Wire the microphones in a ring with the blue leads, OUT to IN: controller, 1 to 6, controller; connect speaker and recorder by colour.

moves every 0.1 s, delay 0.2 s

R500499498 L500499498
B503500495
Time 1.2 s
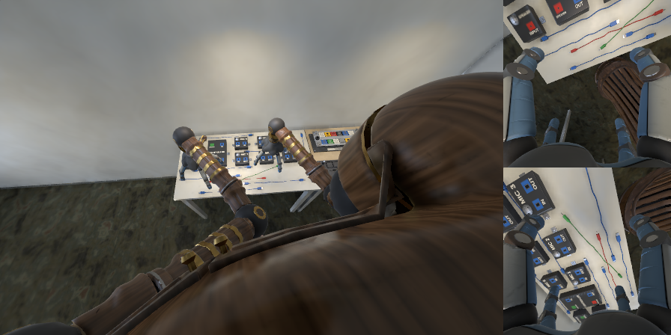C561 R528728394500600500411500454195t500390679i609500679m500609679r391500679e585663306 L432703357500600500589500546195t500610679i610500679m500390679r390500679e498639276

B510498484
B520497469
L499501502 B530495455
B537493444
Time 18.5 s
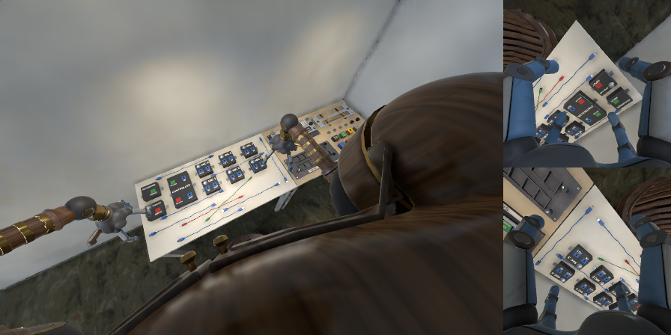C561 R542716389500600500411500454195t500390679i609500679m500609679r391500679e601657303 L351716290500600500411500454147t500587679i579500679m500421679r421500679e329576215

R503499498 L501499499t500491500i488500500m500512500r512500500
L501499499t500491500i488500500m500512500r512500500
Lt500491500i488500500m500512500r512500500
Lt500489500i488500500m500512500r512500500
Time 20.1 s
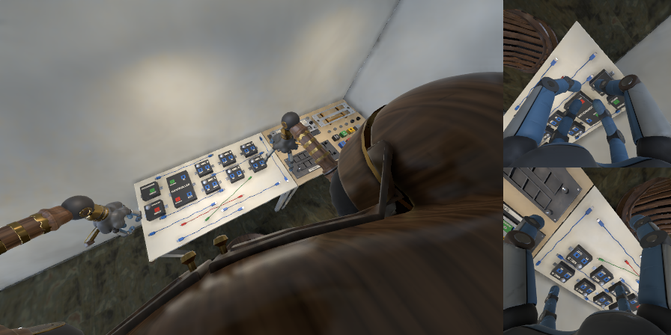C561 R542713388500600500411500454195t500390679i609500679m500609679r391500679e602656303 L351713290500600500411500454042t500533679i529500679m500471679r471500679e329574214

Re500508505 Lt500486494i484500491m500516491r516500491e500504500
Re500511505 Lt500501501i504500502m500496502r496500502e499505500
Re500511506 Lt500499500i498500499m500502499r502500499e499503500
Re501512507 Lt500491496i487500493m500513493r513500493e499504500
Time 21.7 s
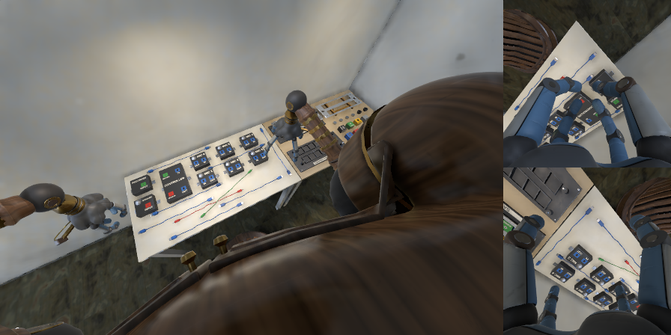C561 R542685388500600500411500454195t500390679i609500679m500609679r391500679e605650312 L351685290499600500411500454036t500528679i528500679m500472679r472500679e329552209

Re515500517 Le502506499
Re513501516 Le502506498
Re511501516 L501499499e502506498
Re510501515 Le503506498
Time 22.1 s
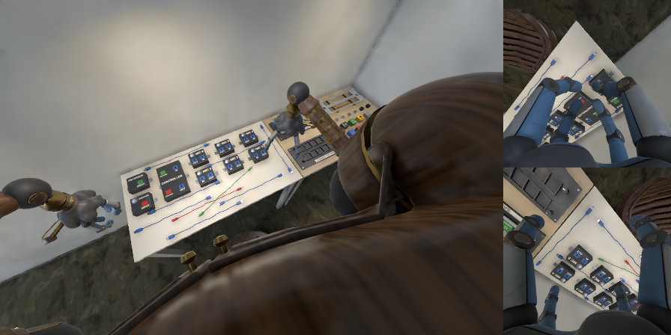C561 R542677388500600500411500454195t500390679i609500679m500609679r391500679e611643319 L351677290499600501411500454036t500528679i528500679m500472679r472500679e330546207

Re509502514 Le503507499
Re508503514 Le503507499
Re508502514 Le503507498
Re508502513 Le503507498
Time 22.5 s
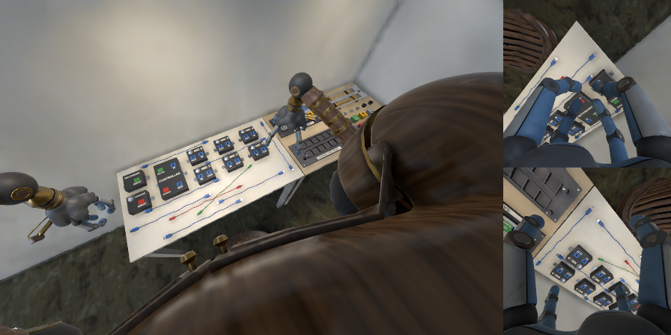C561 R542667388500600500411500454195t500390679i609500679m500609679r391500679e616634325 L351667290499600500411500454036t500528679i528500679m500472679r472500679e331538205

Re507502513 Le504507498
Re506503513 Le504507498
Re506502513 Le504508498
Re505502512 Le504508498
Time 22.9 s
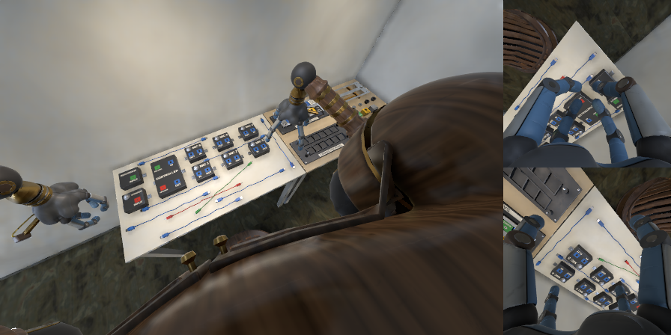C561 R542658388500600500411500454195t500390679i609500679m500609679r391500679e620627330 L350658290499600501411500454036t500528679i528500679m500472679r472500679e333531203

Re504503511 Le504508498
Re504502511 L500500499e504508498
Re504502511 Le504508498
Re504502510 Le504509498
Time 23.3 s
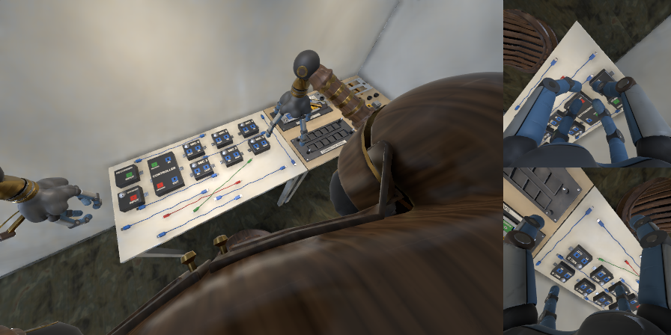C561 R542650388500600500411500454195t500390679i609500679m500609679r391500679e622619335 L351650290499600501411500454036t500528679i528500679m500472679r472500679e335525201

R501500499e503502510 Le504509498
Re503502510 Le505508498
Re503503510 Le505509498
R500500499e502503510 Le505510498
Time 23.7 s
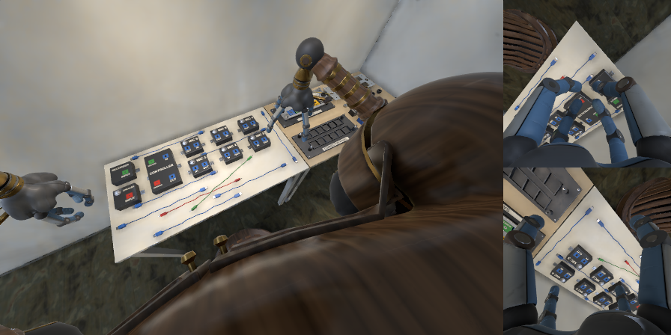C561 R542641388500600500411500454195t500390679i609500679m500609679r391500679e624612339 L350641290499600500411500454036t500528679i528500679m500472679r472500679e338520199

Re502503509 Le505510498
Re501503509 Le505510498
Re501503508 L500500499e505510498
Re501503507 Le504509499
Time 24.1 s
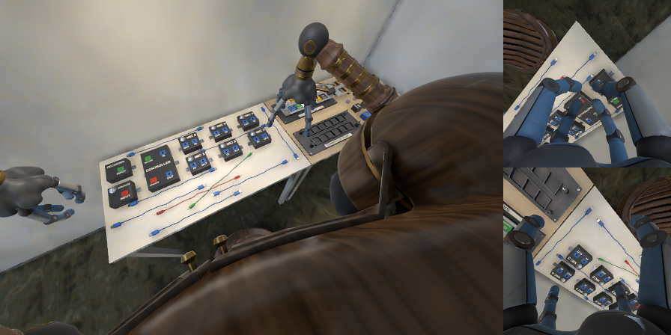C561 R542633389500600500411500454195t500390679i609500679m500609679r391500679e626604342 L350632290499600500411500454036t500528679i528500679m500472679r472500679e341515197

Re501502506 Le504508500
Re501502506 Le503508500
Re500502505 Le502508500
Re500501504 Le502507500
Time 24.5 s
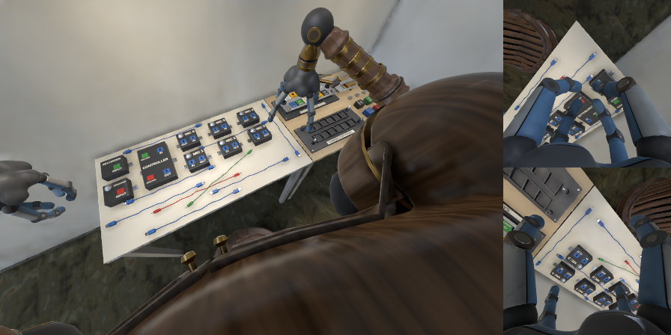C561 R542625389500600500411500454195t500390679i609500679m500609679r391500679e627598345 L350625290499600500411500454036t500528679i528500679m500472679r472500679e343510195

Re500501504 Le502507501
Re500501504 Le502506501
R501501499e500501503 Le501505502
Re500501503 L500500499e500505502
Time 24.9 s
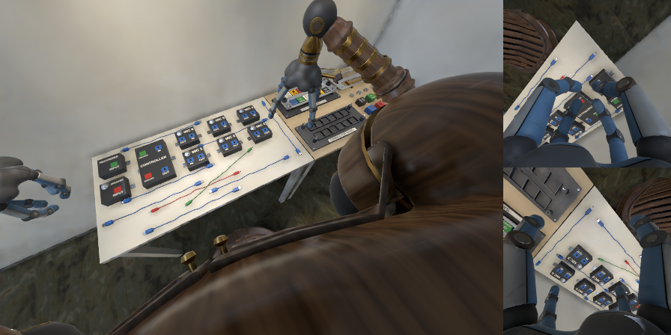C561 R542621389500600500411500454195t500390679i609500679m500609679r391500679e627593346 L350621290500600500411500454036t500528679i528500679m500472679r472500679e345508194

Le500505502
hold
hold
hold
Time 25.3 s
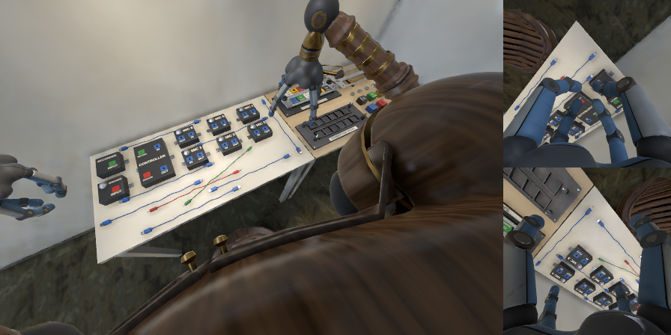C561 R542619389500600500411500454195t500390679i609500679m500609679r391500679e627592347 L350618290499600500411500454036t500528679i528500679m500472679r472500679e346507193

R500500499
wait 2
R493501496500500501500e500490504 L501500499
R484503493499500502500e500481507
R471505489498500503500e499471511
R460507485498500505500e496461514
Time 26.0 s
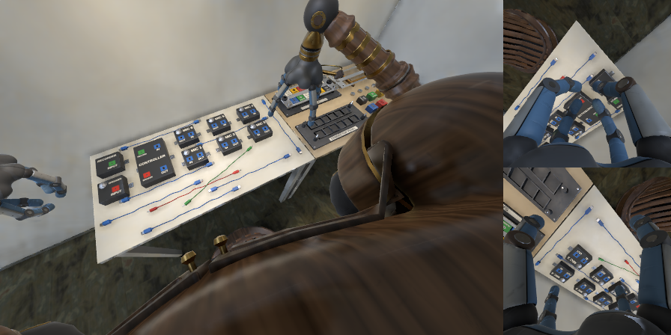C561 R541618388499600500411499454195t500390679i609500679m500609679r391500679e628589348 L350618290500600500411500454036t500528679i528500679m500472679r472500679e346507193

R454508482498500506500e491462517
R452509481497500507500e484482519
R451509482496500507500e476504522
R451510482497500507500e473514522
